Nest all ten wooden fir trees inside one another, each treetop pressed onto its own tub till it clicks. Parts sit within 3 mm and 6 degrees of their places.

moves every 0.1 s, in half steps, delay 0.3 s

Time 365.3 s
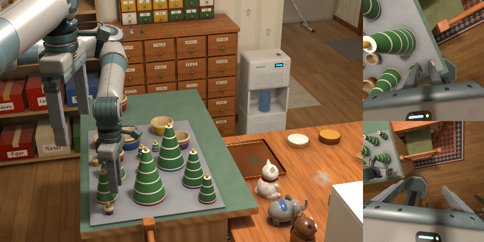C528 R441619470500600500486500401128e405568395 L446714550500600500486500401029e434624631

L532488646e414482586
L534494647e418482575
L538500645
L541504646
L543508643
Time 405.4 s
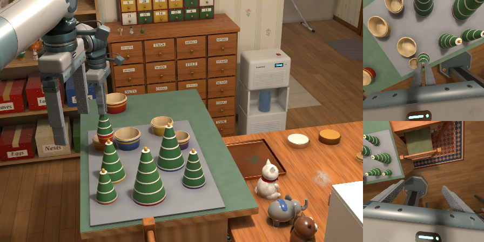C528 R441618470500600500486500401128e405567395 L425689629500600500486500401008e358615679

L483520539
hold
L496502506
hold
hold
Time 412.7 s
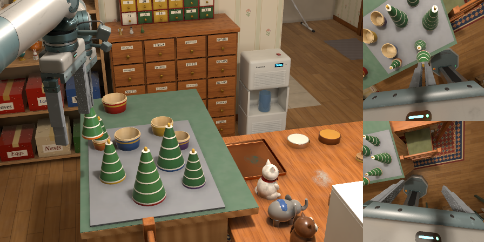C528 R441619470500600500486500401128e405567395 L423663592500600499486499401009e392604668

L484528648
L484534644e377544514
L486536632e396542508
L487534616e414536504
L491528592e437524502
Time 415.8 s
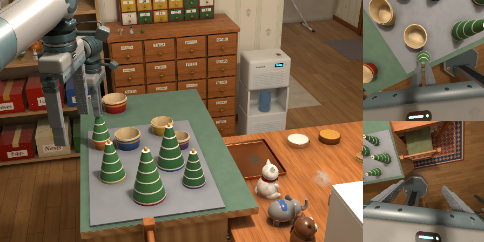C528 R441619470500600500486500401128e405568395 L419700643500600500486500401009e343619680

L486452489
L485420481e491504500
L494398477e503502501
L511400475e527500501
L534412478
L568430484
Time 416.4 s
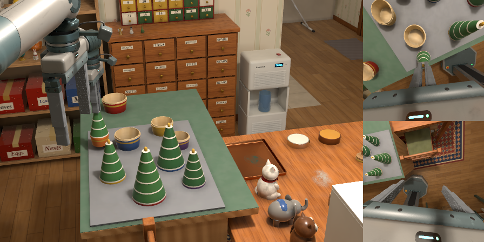C528 R442619471500600500486500401128e405568395 L418693642500600500486500401009e341619680

L594450490
L618468494
L633482498
L643494501
L648502503
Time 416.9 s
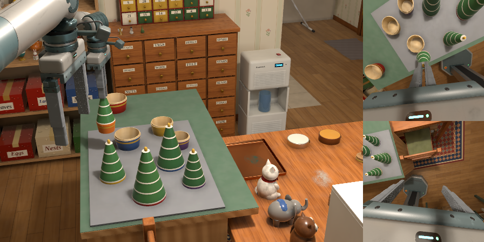C528 R442619470500600500486500401128e405567395 L428678638499600500486500401009e352617680

L648510507
L649516509
L647522510
L647526510e625484441
L638526509
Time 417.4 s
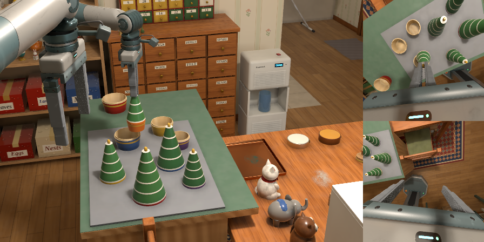C528 R442619470500600500486500401128e405567395 L457678639499600499486499401009e377611675

L625524509
L600518507
L573516506
L544508504
hold
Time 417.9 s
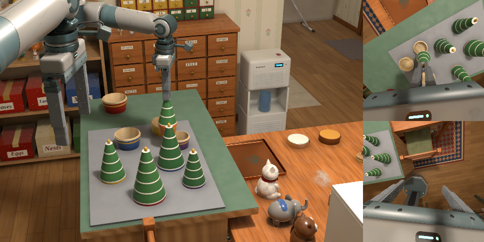C528 R442619470500600500486500401128e405567395 L485684641499600499486499401009e401608664

hold
hold
hold
hold
L499518498
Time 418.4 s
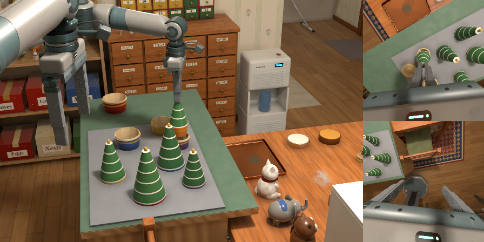C528 R441619470500600500486500401128e405567395 L493686642500600500486500401009e409609658

L499538498
L499556498
L499558498
L497546497
L497532497
L497518497
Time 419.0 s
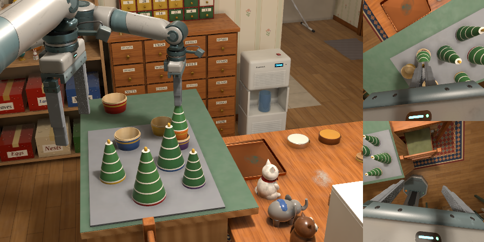C528 R441619470500600500486500401128e405567395 L493691642500600500486500401009e410611658

L499512498
hold
hold
hold
hold
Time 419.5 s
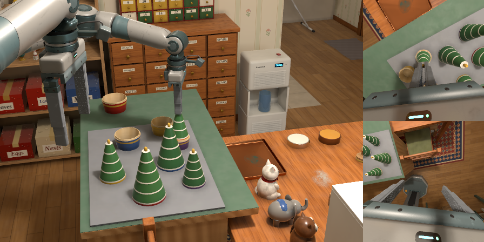C528 R441619470500600500486500401128e405567395 L493698641500600500486500401009e411614657

L497498499500500500521
Le505494496
L497498497
hold
L497486493
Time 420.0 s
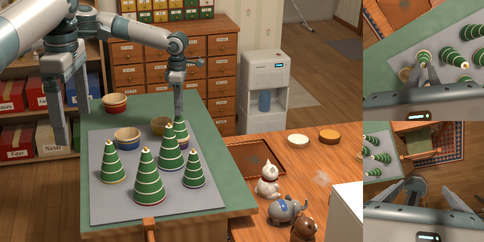C528 R441619470500600500486500401128e405567395 L494699642500600500486500401030e411614657

L500466485
L503452468
L507446448
L512452426e530480475
Re505506502 L518462404e540478466
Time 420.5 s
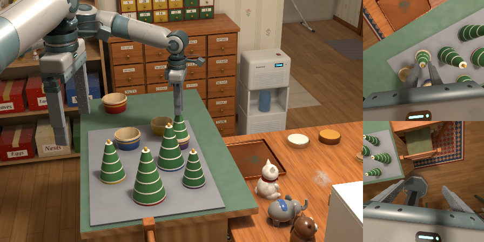C528 R441619470500600500486500401128e405567395 L494696640500600500486500401030e411613657

L521474387
L522486375
L525494368
L525504361
L525512361e567502425
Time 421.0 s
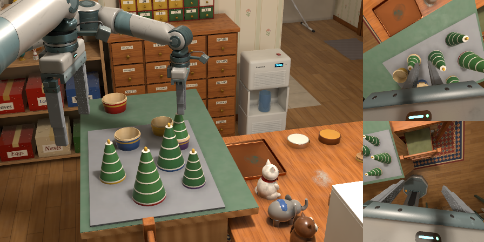C528 R441619470500600500486500401128e405568395 L497689624500600500486500401030e416609653

L524518366499500498500e564504424
L522522375
L519526388
L515530407
L511534429
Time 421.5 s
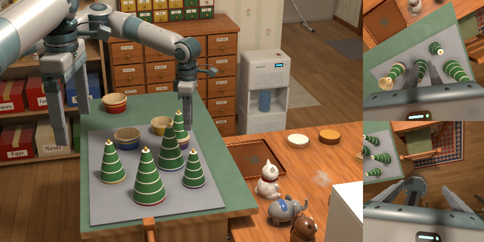C528 R442619470500600500486500401128e405568395 L503691597500600500486500401030e428609640

L507540453
L502542475
L499540489
L498532496
L498520496
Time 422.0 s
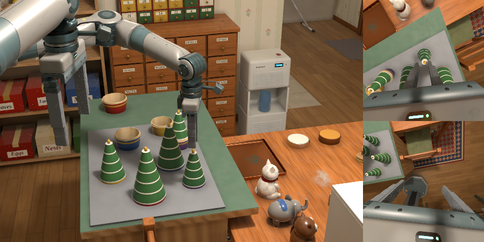C528 R442619470500600500486500401128e405568395 L506698582500600500486500401030e436612629

L497510497
hold
hold
hold
L497498499500500500470
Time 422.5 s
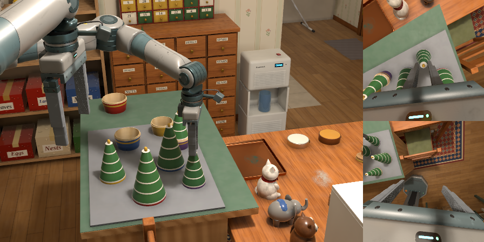C528 R441619470500600500486500401128e405568395 L506703581500600500486500401030e437616628

hold
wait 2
L498494501
L501482511e503488497
L502464523
L505442540
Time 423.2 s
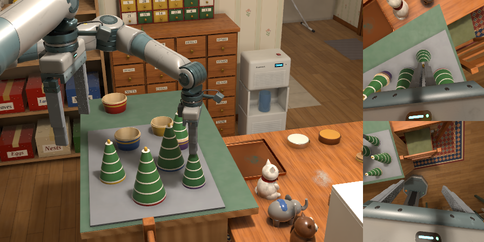C528 R441619470500600500486500401128e405568395 L506704581500600500486500401009e437616628

L504424553
L504408566
L502398576
L500392586
L496390592e474452530
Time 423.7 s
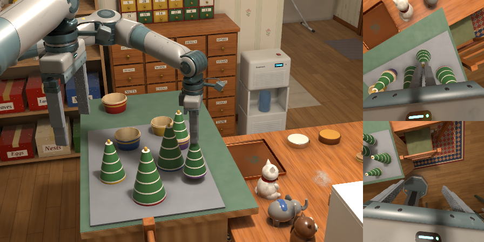C528 R442619470500600500486500401128e405568395 L507695587500600500486500401009e435612631

L489392597
L482396601
L472406603
L466420604
L458438605
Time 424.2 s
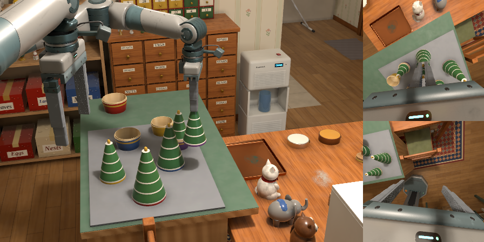C528 R442619470500600500486500401128e405568395 L507674605500600499486499401009e429603638

L453458605
L450478602e449496547
L452498597
L456508582
L464514565
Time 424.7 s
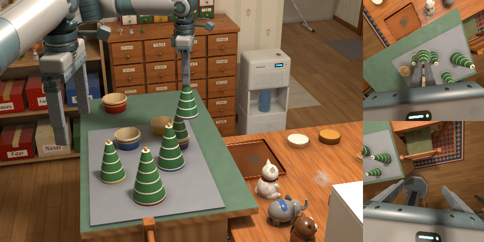C528 R441619470500600500486500401128e405568395 L500661627500600499486500401009e419599649

L476510539
hold
hold
hold
L497498497502500499500
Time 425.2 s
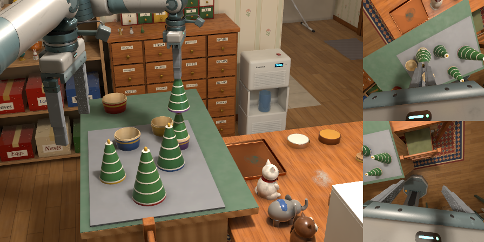C528 R441619471500600500486500401128e405568395 L494663641500600499486499401009e410600657

hold
hold
hold
L497518499
L497544499
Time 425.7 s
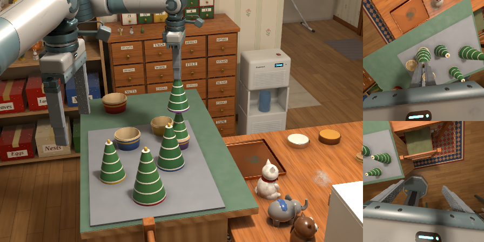C528 R442619470500600500486500401128e405568395 L493663641500600500486500401009e409600657

L497576499
L497598499
L497608497e507534497
L495606498
L497590497
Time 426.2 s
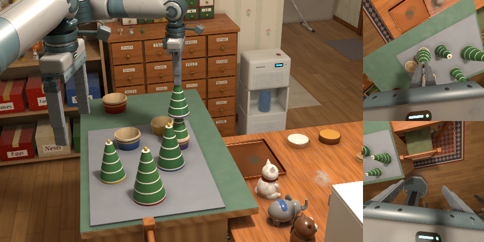C528 R441619470500600500486500401128e405568395 L493673641500600500486500401009e409604658

L497572497
L497550499
L497534499
L497526499
L497524497
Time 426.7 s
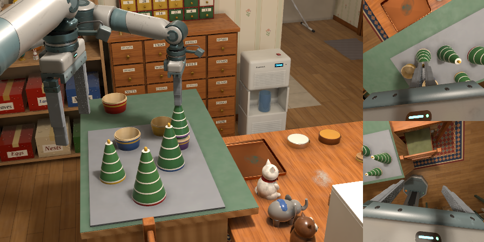C528 R442619470500600500486500401128e405568395 L493690641500600500486500401009e410609658

L497522497
L497528499
hold
L496526502
hold
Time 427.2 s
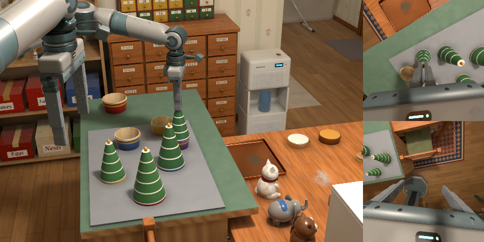C528 R441618470500600500486500401128e405568395 L493694641501600500486501401009e410611657

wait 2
L493486508
L487450515
L481418526
L474392534
L463396543
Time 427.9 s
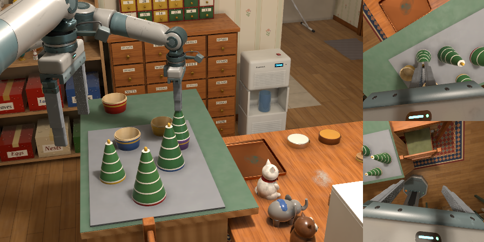C528 R441619470500600500486500401128e405569395 L493694641501600500486500401009e410612657

L455412556
L450444569
L447472581e452498529
L445498587e452504529
L444514585e451508527
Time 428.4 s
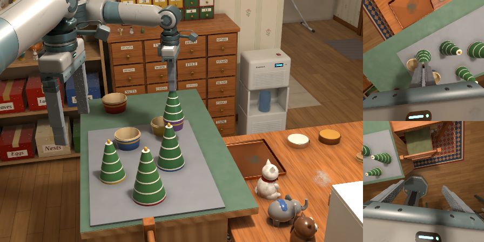C528 R441618470500600500486500401128e405568395 L488676650501600500486500401009e403607662

L451522571
L461520553
L475512531
L487506515
hold
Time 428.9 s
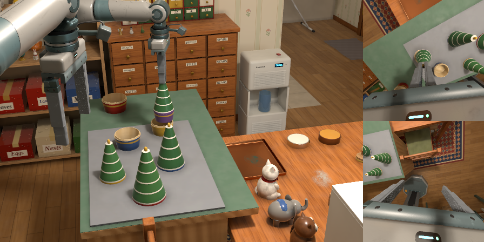C528 R441619471500600500486500401128e405569395 L478678667500600500486500401009e393608668

hold
hold
hold
L497518497
L497540497
L498558496
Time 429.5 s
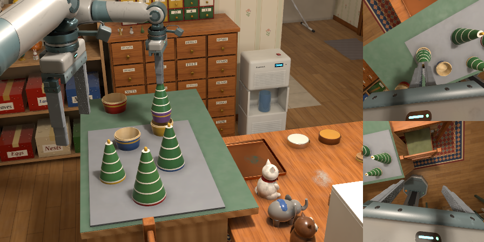C528 R442619470500600500486500401128e405569395 L476679670500600500486500401009e390609670

L499562498
L499550498
L497536499
L497522497
L497512497
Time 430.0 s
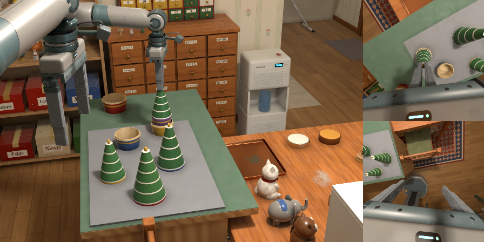C528 R442619470500600500486500401128e405569395 L476687670500600500486500401009e390611670

hold
hold
hold
L497498497500500500521
hold
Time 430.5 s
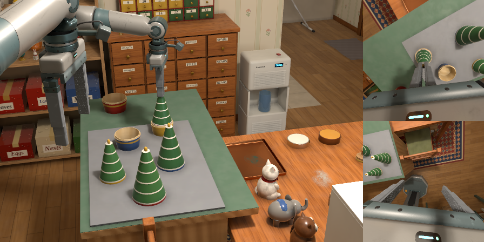C528 R441619470500600500486500401128e405569395 L476693670500600500486500401009e391613669

hold
hold
L495486494
L492466486
L484450470
L474444453
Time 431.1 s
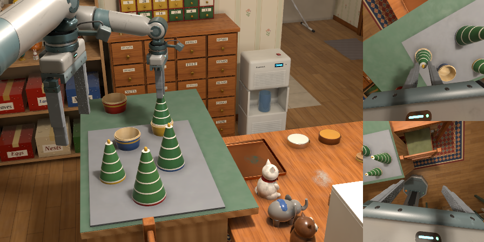C528 R442619470500600500486500401128e405569395 L476693670500600500486500401030e391613669

L464448431
L453458412
L444470396e476494509
L437480381e477494508
L433488372
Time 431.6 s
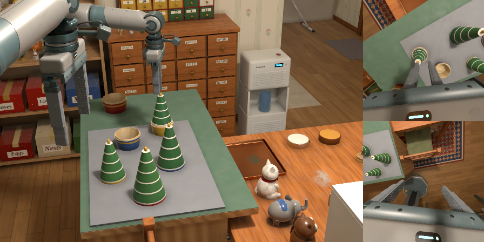C528 R441619470500600500486500401128e405569395 L473686663501600500486501401030e387612671

L428496366
L427502364
L426508362
L428512361
L428518361
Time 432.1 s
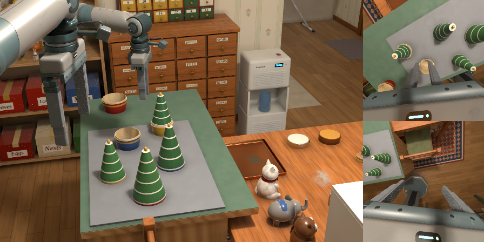C528 R441619470500600500486500401128e405569395 L460682638501600501486501401030e382611673

L429520363e541492484
L431524369e550488479
L436526380e558492473
L442530392e558496473
L453534412
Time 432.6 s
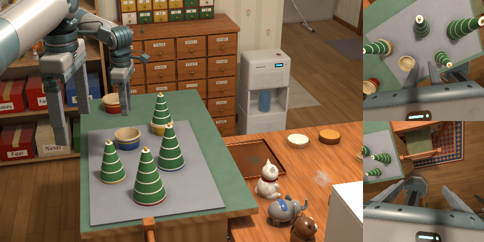C528 R441619470500600500486500401128e405569395 L448685614501600501486501401030e385611672

L463536433
L475540454
L484544474
L490540487
L496532495
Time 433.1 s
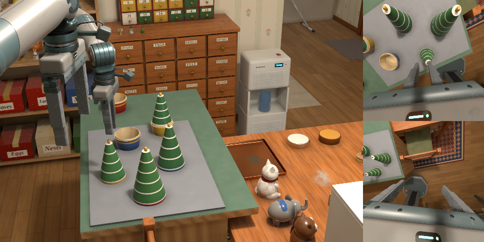C528 R442619470500600500486500401128e405569395 L437692593500600501486501401030e397611666

L497520497
hold
hold
hold
hold
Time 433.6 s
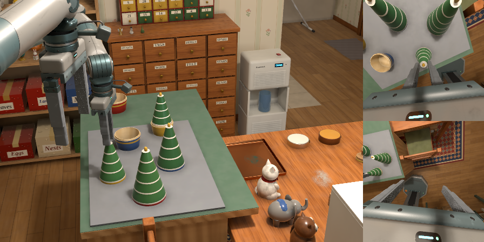C528 R441619470500600500486500401128e405569395 L435699591500600500486500401030e398613666

L497498499500500500470
hold
hold
hold
L502488505
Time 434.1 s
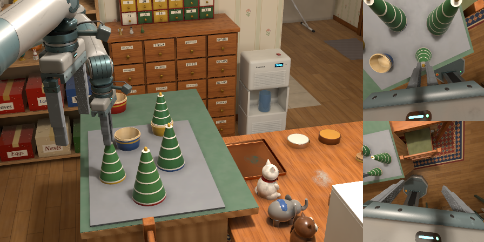C528 R441619470500600500486500401128e405569395 L435699591500600500486500401009e398613665

L508468518
L517442538
L528420557
L537408576
L543402588
L546400596
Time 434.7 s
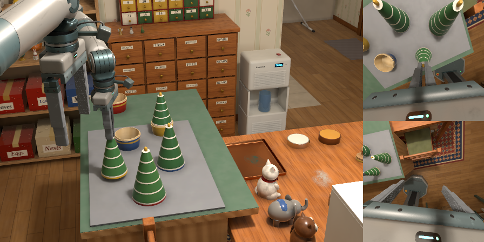C528 R442619470500600500486500401128e405569395 L437694595500600500486500401009e396612667

L548400601
L550402605
L553404606e483482506
L554408609e492478502
L553414612
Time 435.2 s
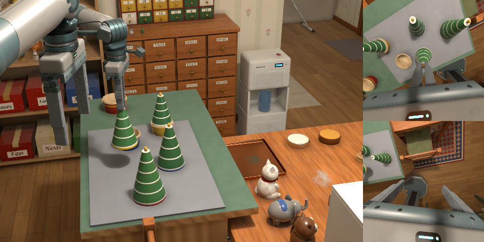C528 R441619470500600500486500401128e405569395 L447675613500600500486500401009e385610672

L555420616
L559426618
L560438622
L563450627
L562466626
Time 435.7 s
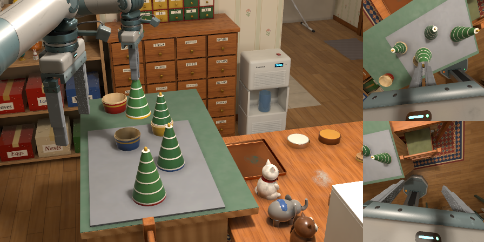C528 R441619470500600500486500401128e405569395 L458658636500600499486499401009e382606673

L559486620
L553502606
L541516585e532488483
L527518558e523490487
Le518496492
